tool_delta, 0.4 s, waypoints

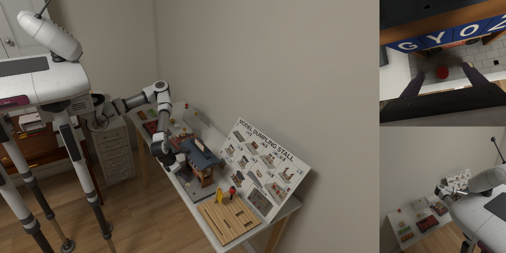R -32 818 792, 42 88 23, 49 0 -87, 93. Base. Camera 862, 1 56 83, 100 -1 0

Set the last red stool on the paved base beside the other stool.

R500500488500500500501 B500500500
